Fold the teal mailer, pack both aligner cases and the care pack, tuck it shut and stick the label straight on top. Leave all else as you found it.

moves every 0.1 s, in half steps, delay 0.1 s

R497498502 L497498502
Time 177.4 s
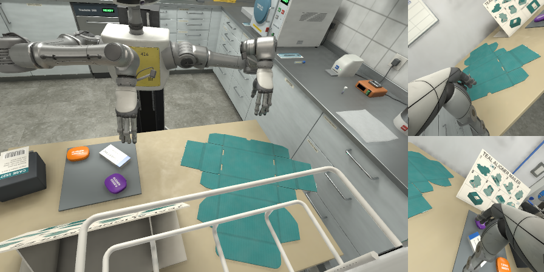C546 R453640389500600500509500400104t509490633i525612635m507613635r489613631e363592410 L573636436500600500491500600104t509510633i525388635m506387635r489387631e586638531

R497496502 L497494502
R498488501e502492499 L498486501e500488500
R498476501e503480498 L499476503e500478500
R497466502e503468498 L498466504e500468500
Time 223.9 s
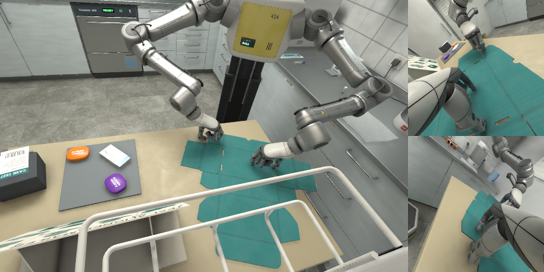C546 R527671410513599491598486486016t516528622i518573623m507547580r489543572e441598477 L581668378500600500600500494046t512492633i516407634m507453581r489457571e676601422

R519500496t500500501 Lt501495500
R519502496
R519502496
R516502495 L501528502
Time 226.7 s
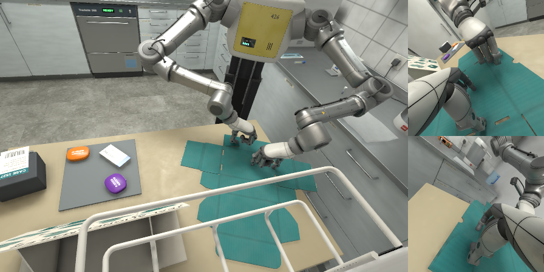C546 R562668405513599491598486486018t516526622i518573623m507547580r489543572e459607459 L581668378499600500600501494046t512492633i516406635m507453581r489457571e676601422

R499502498
R496498498t500501500
R482484497
R460468491
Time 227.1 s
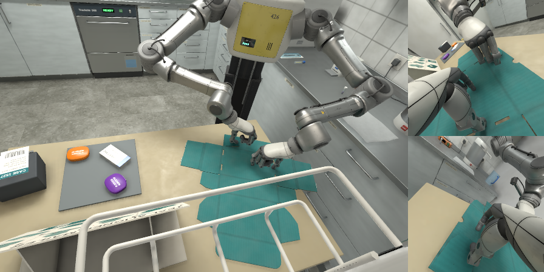C546 R562667405513599491598486486018t516526622i518573623m507547580r489543572e459607459 L581668378500600500600500493046t512492633i516406634m507453581r489457571e676601422

R437462473t500501500
R423464450
R418476430
R419490420
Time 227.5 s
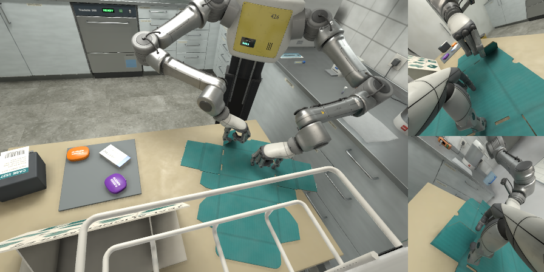C546 R550660399513599490598486486017t516527622i518573623m507547580r489543572e454599461 L581668378500600500600500493046t512492633i516406634m507453581r489457571e676601422

R422500416
R423506415
R427512413
R431516413
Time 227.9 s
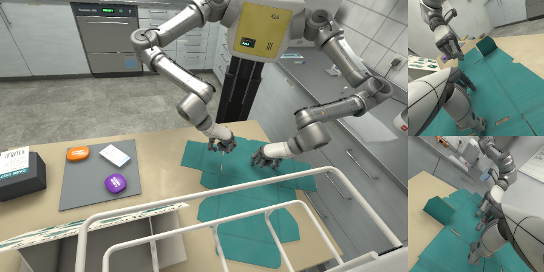C546 R534659382514599491598485486017t516527622i518573623m507547580r489543572e455597458 L581668378500600500600500493046t512492633i516406634m507453581r489457571e676601422

R442520418 Lt501494501
R453524430e554506458
R469532453e547508465
R484538473
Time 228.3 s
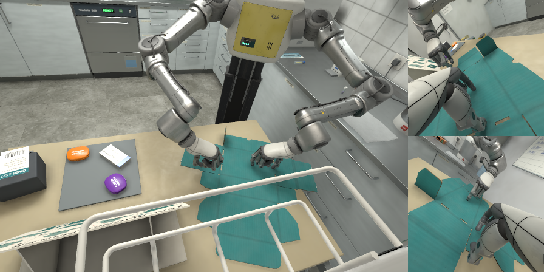C546 R521663366514599491598485486017t516527622i518573623m507547580r489543572e464599451 L581668378500600500600500493046t512492633i516407634m507453581r489457571e676601422

R493534488
R497526495
R500520500
R500516500
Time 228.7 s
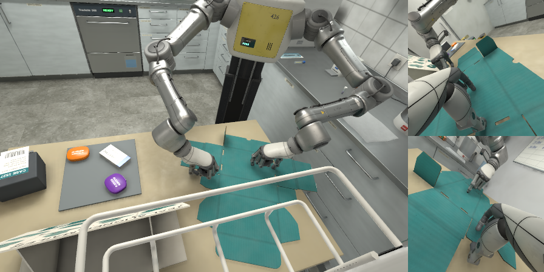C546 R519670362513599491598485486017t516527622i518573623m507547580r489543572e470602449 L581668378500600500600500493046t512492633i516407634m507453581r489457571e676601422

R500510500 Lt501495500
hold
hold
R506504499
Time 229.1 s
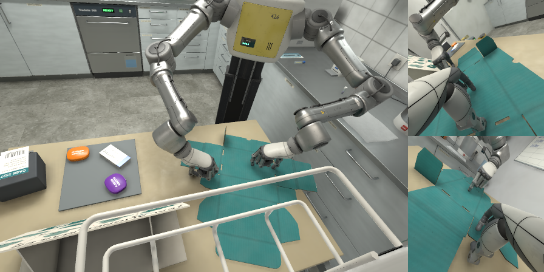C546 R519671362513599491598486486016t516528621i518573623m507547580r489543572e470603449 L581668378500600500600500493046t512492633i516407634m507453581r489457571e676601422

R512504497t500500501
R519504496 Li499495501
R520504498
R520504498t500500501
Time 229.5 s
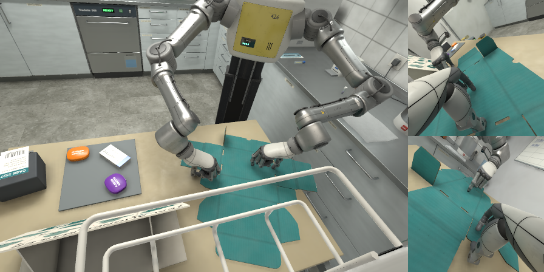C546 R521671362513599491598486486016t516528622i518573623m507547580r489543572e471603448 L581668378500600500600500493046t512492633i516407635m507453581r489457571e676601422

R517504497 Li499495500
R514504496t500502501
R511504498t501505501
R506500499
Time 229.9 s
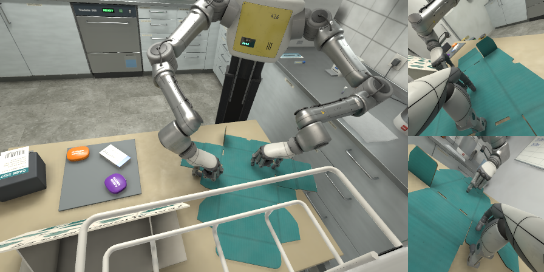C546 R523671362512599491598486486022t515523623i518573623m507547580r489543572e472603448 L581668378499600500600501493046t512492633i516407635m507453581r489457571e676601422

R506494499t501508500 Li500494499
R508482498t502509500
R511470498t502510499
R517464497t502511498e498476492 Lt501494501
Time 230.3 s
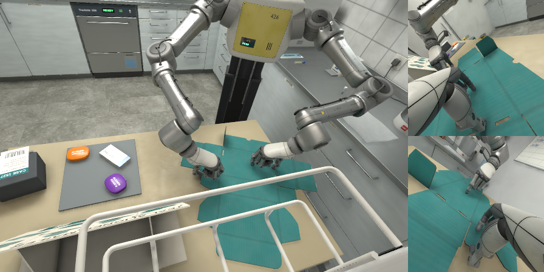C546 R523668361512599491598486486022t515523624i518573623m507547580r489543572e471602448 L581668378500600500600500494046t512492633i516407634m507453581r489457571e676601422

R526460496t502512497
R535460496
R544464495t503514496
R551472492t503515496 Li500494500
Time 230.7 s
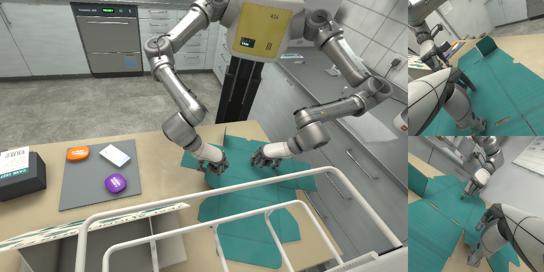C546 R527660361512599490598487485021t515523623i518573623m507547580r489543572e470597447 L581668378500600500600500494046t512493633i516407634m507453581r489457571e676601422

R559480493
R564492494t502513498 Li500493500
R560498492
R551508492t500501500
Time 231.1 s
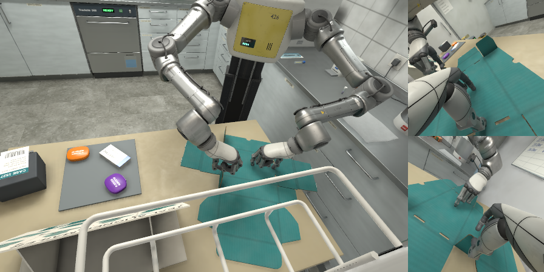C546 R539656359513599491598486486008t518537620i518573623m507547580r489543572e474595444 L581668378501600500600499494046t512491633i516406634m507453581r489457571e676601422

R544522492t500499501
R543532493t499496501e539512484 Lt500496500
R545538494t499495502
R540546492500500500500t499494501 Li499495501
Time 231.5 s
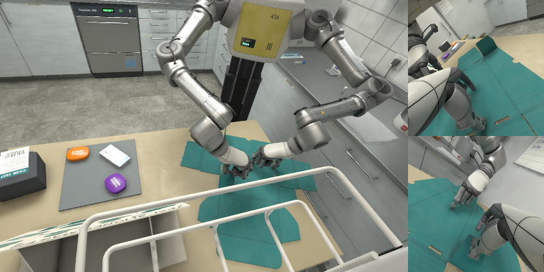C546 R548660358513599491598486486009t517535621i518573623m507547580r489543572e481597440 L581668378500600500600500494046t512491633i516406634m507453581r489457571e676601422

R532550495t499495501 Lt500497501
R517534497t499495501 Li499496501
Rt499496501
hold
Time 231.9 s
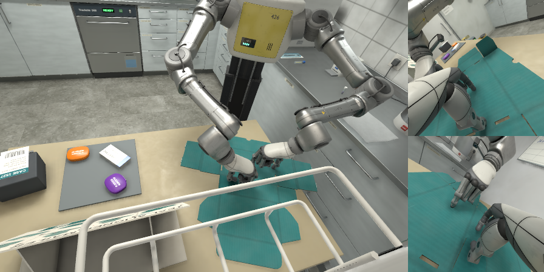C546 R554668357513599491598486486015t516529622i518573623m507547580r489543572e488602439 L581668378500600500600500494045t512491634i516406635m507453581r489457571e676601422

Rt500497501
Lt501497500i500495499
hold
R497504499t500499500
Lt500498500i500495500
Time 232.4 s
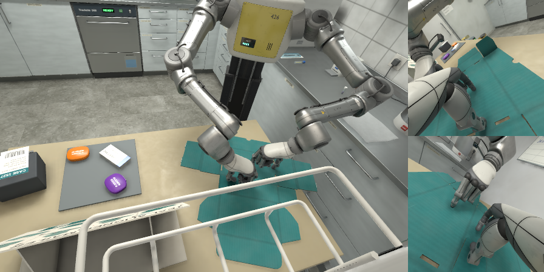C546 R554668357513599491598486486017t516527623i518573623m507547580r489543572e488602439 L581668378500600500600500494046t512492633i516406634m507453581r489457571e676601422

hold
hold
R494496506501510502500t499495500i499504500 Lt501496497i500502497
R490488515504522502500t499490500i499508500 L502524503t502493493i500507493
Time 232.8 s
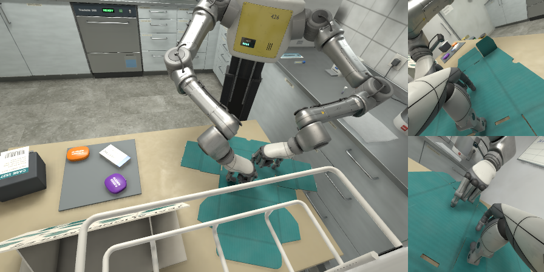C546 R554668357512599491598486485017t516527622i518574623m507547580r489543572e488602439 L581668378500600500600500494046t512492633i516406634m507453581r489457571e676601422

R485478525505530504500t498486502i499510502 L500498504t502490490i500511490
R485472533507534503500t496482506i499511506e435464520 L501470506t503487492i501513493
R486468539505534501500t497482507i500509508 L523456503497502507500t502489495i501511496
R493468546504534502500t497486506i500508509 L551466507496504509500t501491499i501509499
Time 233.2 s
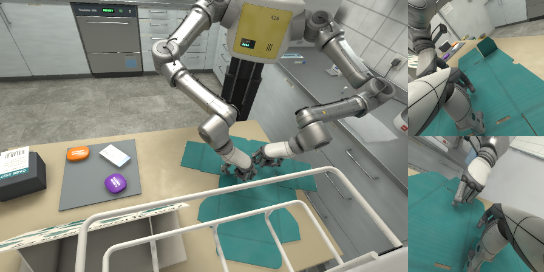C546 R551664361508599493593490464041t513510626i516586628m507547580r489543572e476597442 L582666377500600500600500494029t514481623i517418624m507453581r489457571e677600422

R504474549505534504500t498492505i500509506 L581480519497506511500i500503500
R513482546507536503500t499498504i500510503 L597484530497506511500i500503500
R525492541508536502500 L602492549497508511500t500498500e587480560
R532498537507534503500t500502501 L592500564497508511500t499503501i501507498m500500499r500500499
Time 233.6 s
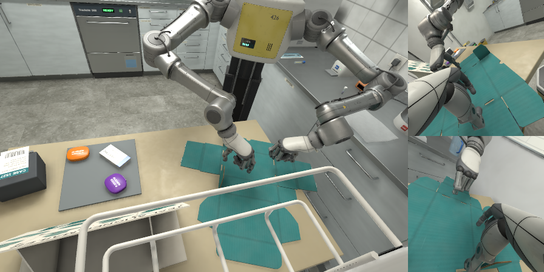C546 R552659371503600495581494441057t510500633i516599635m507547580r489543572e467592447 L598661382492600497599507489019t516474623i517425624m507453581r489457571e691597430

R537504531507534503500 L576510569496506509500t501489496i503517494m500500497r500500497
R538510528505534501500 L557518564498506508500t500498499i500500501m501500500r499500500
R533518524504528502500 L534530545i499495502m500500501r500500501
R522524517502520503500 L517536525500502504500
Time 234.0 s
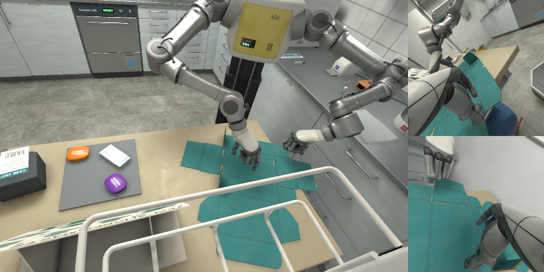C546 R559661377501600499564499423056t511501634i516600635m507547580r489543572e469600448 L613664395485599495598514485010t517469621i519433622m507453579r489457570e708594444

R511522510501510502500 L506532510505502516500
R504520507e509510499 L505524504507502526500
L502518503503502521500
R500504504 L499516503
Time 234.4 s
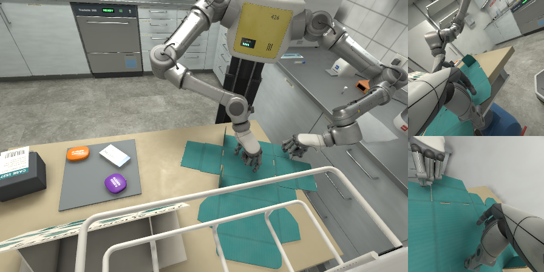C546 R562665379500600500559500419056t511501634i516600635m507547580r489543572e473605448 L614670396473596498595526484016t516472622i517427624m507453580r489456571e710599449

R498512504
R497524502 L497502502
R497526502
R499522503
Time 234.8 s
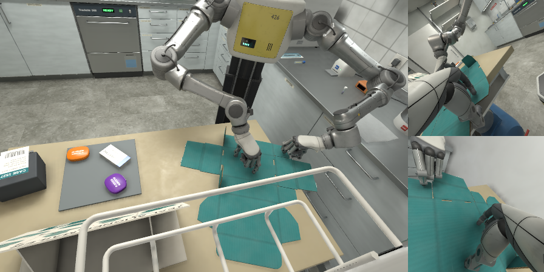C546 R562668379500600500559500419056t511501634i516600635m507547580r489543572e473606448 L614672397471596498595528483016t516472622i517427624m507453580r489456571e709602450

R499528503
R498534504i500501501
R496536505i500502501
Rt500501501i500503501
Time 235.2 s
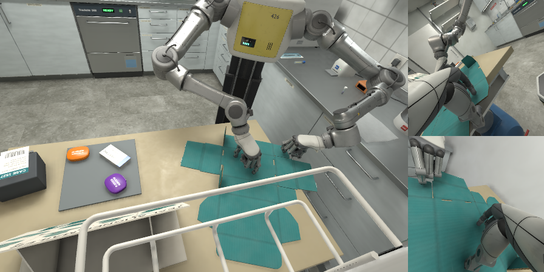C546 R562668379500600499560499420057t510500633i516599635m507547580r489543572e474607448 L614671397471596497595528483016t516472622i517427624m507453580r489456571e709602449

Ri501504500
hold
R496538505i501505499
Rt500504501i501502500r500500499
Rt500510501i501496501m500500497r500500497 L498500497
Rt500514501i501492501 L497500495
